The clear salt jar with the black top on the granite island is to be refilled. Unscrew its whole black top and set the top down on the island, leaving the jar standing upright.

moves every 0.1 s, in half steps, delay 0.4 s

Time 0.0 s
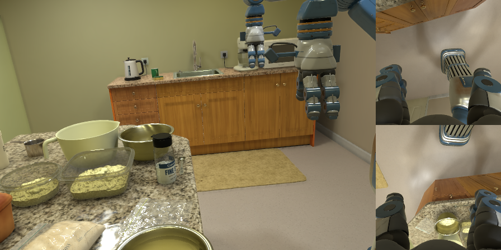C518 R558525512500600500488500401115t500428616i515570617m485570617e636476510 L559534388500600500512500599115t500572616i515429617m485429617e635466380

hold
R502502500 L502502500
R502512500e500512500 L502512500e500512500
R500526500e500528500 L500526500e500528500
R500538500e498540500 L500538500e500540500
R500546500e500542500 L500546500e500542500
R500550500e500542502 L502550500e498542500
R502544500e500540502 L502546500e500540500
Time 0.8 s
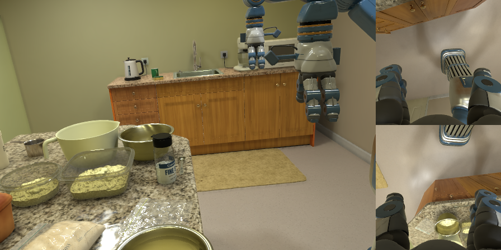C518 R558529512500600500488500401115t500428616i515570617m485570617e636479510 L559537388500600500512500599115t500572616i515429617m485429617e634469380

R502540500e500540500 L500540500e500540500
R502540500e500540500 L500538500e500540500
R500538500e500540500 L500536500e500540500
R500538500e500540500 L502538500e500540500
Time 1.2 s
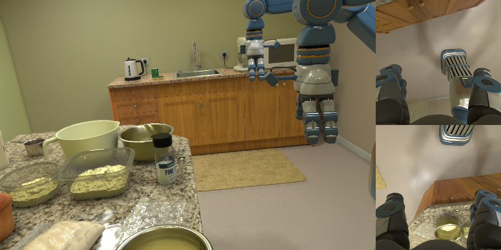C518 R558539512500600500488500401115t500428616i515570617m485570617e636488510 L559548388500600500512500599115t500572616i515429617m485429617e634478380

R502538500e500540500 L502540500e500540500
R502540498e500540500 L500540500e500540500
R502538500e500540500 L500538500e500540500
R500538500e500540500 L500538500e500540500
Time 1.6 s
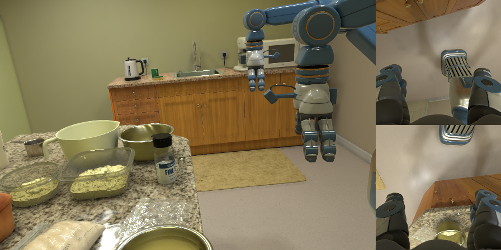C518 R558547512500600500488500401115t500428616i515570617m485570617e636494510 L559555388500600500512500599115t500572616i515429617m485429617e634485380

R500538500e500540498 L502538500e500540500
R500540500e500540500 L502538500e500540500
R502538500e500540500 L502536500e500540500
R502530500e500540498 L500530500e502540500
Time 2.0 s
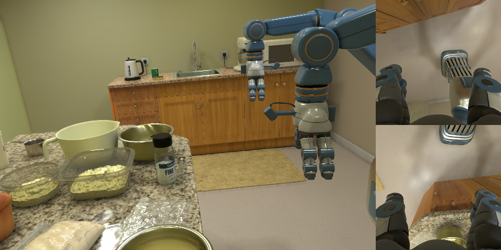C518 R558556512500600500488500401115t500428616i515570617m485570617e636505510 L559565388500600500512500599115t500572616i515429617m485429617e634496380

R502518500e500532498 L500518500e502530500
hold
hold
hold
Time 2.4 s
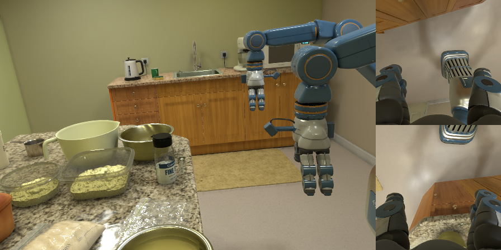C518 R558565512500600500488500401115t500428616i515570617m485570617e636514510 L559573388500600500512500599115t500572616i515429617m485429617e634505380

hold
hold
R494500492498508506500t500502500i500496500m500496500 L502498502500508500500t500497500i500504500m500504500
R487502484496520512500t500509500i500491500m500491500 L502494508500522500500t500491500i500510500m500510500
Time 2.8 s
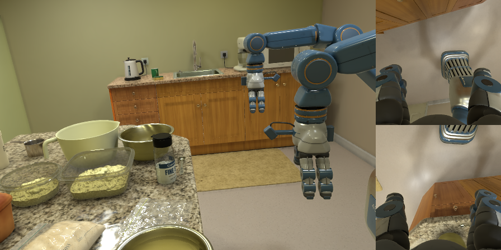C518 R558565512500600500488500401115t500428616i515570617m485570617e636516510 L559574388500600500512500599115t500572616i515429617m485429617e635506380

R475502471493536520500t500512500i500488500m500488500 L502488514500540500500t500488500i500512500m500512500
R463504461487550528500t500509500i500494500m500494500 L501484520500556500500t500489499i500511499m500511499
R457506455481558531500t500505501i500496501m500496501 L501482522500562500500t500489499i500511499m500511499
R459504453477558531500t500500499i500500499m500500499 L501480524500564500500t500492500i500506500m500506500
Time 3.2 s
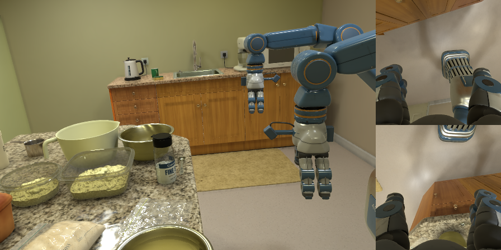C518 R557566511496600499481498402113t500431616i515566618m485566618e636515510 L559573388500600500520500598113t500569616i515434618m485434618e635506380

R459504455473556531500t500501500i500499500m500499500 L501482524500564500500t500493501i500505501m500505501
R459504455469556529500t500512501i500491501m500491501 L501482524500564500500t500498500i500502500m500502500
R459504455467554527500t500501499i500500499m500500499 L501480524500564500500t500497500i500503500m500503500
R459506455463554527500t500504500i500497500m500497500 L501480522500564500500t500487500i500511500m500511500
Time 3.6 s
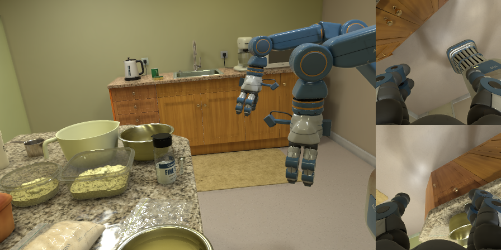C518 R548567501473596493446479418097t500440617i515559618m485559618e640512508 L559569393500600500560500580087t500556616i515446617m485446617e635506380

R459506455459552525500t500512500i500490500m500490500 L501482522500564500500t500499500i500501500m500501500
R459504457457548523500t500498499i500501499m500501499 L501482522500564500500t500491500i500508500m500508500
R457506457455546523500 L501482522500564500500t500504500i500497500m500497500
R457506455451546522500t500492499 L501480524500564500500
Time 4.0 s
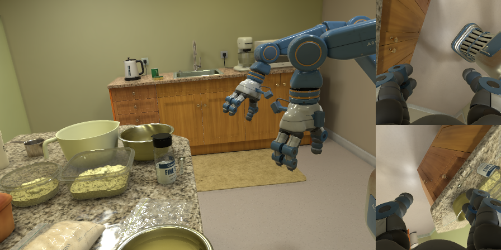C518 R539568492450585486427449455090t500444617i515556618m485556618e643509506 L559565398500600500591500542078t500551616i515450618m485450618e634506381

R457506455449542520500 L501480524500564500500
R457506457447540520500 L501482524500564500500t500503499
R455506457445538520500i500501500m500501500 L501482522500564500500
R455506457445536520500 L501482522500564500500
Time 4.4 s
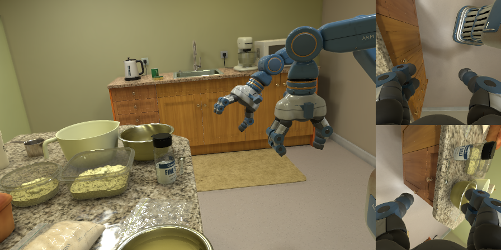C518 R530569482431569481429430503089t500444616i515556617m485556617e641509502 L559561403500600500600500495073t500548617i515452618m485452618e633507381

R455506457443532518500 L501480522500564500500
R453506455441530518500 L499480524500564500500
R451506456439528520500 L499482524500564500500
R451506454437524520500 L501482522500564500500
